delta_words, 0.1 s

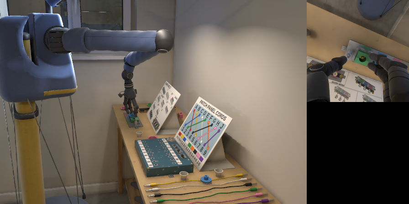R -131 610 1901, 12 99 7, -52 1 85, 60, tips 0 -42 177, 15 40 178, -15 41 178. Base. Camera 1566, 1 27 96, 100 -2 0

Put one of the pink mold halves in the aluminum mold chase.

R right 21 up 3 near 36 tipnear 1 ccw 7 tipleft 1 open 1t500499500i500501500m500500500 B500500500
